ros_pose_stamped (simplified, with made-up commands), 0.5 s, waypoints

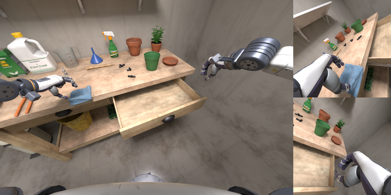R 568 -309 312, 21 1 -98, 98 4 21, 22, tips 15 28 124, 24 65 125, 6 65 125, -10 40 66, -22 40 59. L 514 416 248, 33 -7 -94, -88 34 -34, 60, tips 15 -9 125, 24 -84 125, 7 -85 125, -10 -40 66, -22 -39 60. Base. Camera 130 0 608, 69 0 -73, 0 -100 0
right_pose: {position: {x: 0.5684, y: -0.3086, z: 0.3122}, orientation: {x: 0.690, y: 0.716, z: 0.076, w: 0.073}}
right_gripper: {position: 0.0218}
right_thumb: {thumb_x: 0.0149, thumb_y: 0.0283, thumb_z: 0.1244}
right_index: {index_x: 0.0236, index_y: 0.0650, index_z: 0.1253}
right_middle: {middle_x: 0.0061, middle_y: 0.0651, middle_z: 0.1253}
right_ring: {ring_x: -0.0098, ring_y: 0.0402, ring_z: 0.0659}
right_little: {little_x: -0.0217, little_y: 0.0396, little_z: 0.0591}
left_pose: {position: {x: 0.5143, y: 0.4165, z: 0.2480}, orientation: {x: -0.560, y: 0.810, z: -0.127, w: 0.118}}
left_gripper: {position: 0.0603}
left_thumb: {thumb_x: 0.0147, thumb_y: -0.0092, thumb_z: 0.1245}
left_index: {index_x: 0.0236, index_y: -0.0844, index_z: 0.1254}
left_middle: {middle_x: 0.0065, middle_y: -0.0847, middle_z: 0.1251}
left_ring: {ring_x: -0.0099, ring_y: -0.0401, ring_z: 0.0657}
left_little: {little_x: -0.0215, little_y: -0.0386, little_z: 0.0597}
base: {forward: 0.0000, left: 0.0000, turn_left: 0.000}

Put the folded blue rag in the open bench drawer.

right_pose: {position: {x: 0.5683, y: -0.3085, z: 0.3122}, orientation: {x: 0.691, y: 0.715, z: 0.077, w: 0.073}}
right_gripper: {position: 0.0219}
right_thumb: {thumb_x: 0.0148, thumb_y: 0.0283, thumb_z: 0.1246}
right_index: {index_x: 0.0236, index_y: 0.0645, index_z: 0.1259}
right_middle: {middle_x: 0.0061, middle_y: 0.0654, middle_z: 0.1254}
right_ring: {ring_x: -0.0098, ring_y: 0.0403, ring_z: 0.0655}
right_little: {little_x: -0.0214, little_y: 0.0397, little_z: 0.0586}
left_pose: {position: {x: 0.4947, y: 0.4020, z: 0.2288}, orientation: {x: -0.684, y: 0.665, z: -0.207, w: 0.219}}
left_gripper: {position: 0.0601}
left_thumb: {thumb_x: 0.0148, thumb_y: -0.0086, thumb_z: 0.1245}
left_index: {index_x: 0.0235, index_y: -0.0840, index_z: 0.1253}
left_ring: {ring_x: -0.0099, ring_y: -0.0400, ring_z: 0.0658}
left_little: {little_x: -0.0213, little_y: -0.0387, little_z: 0.0598}
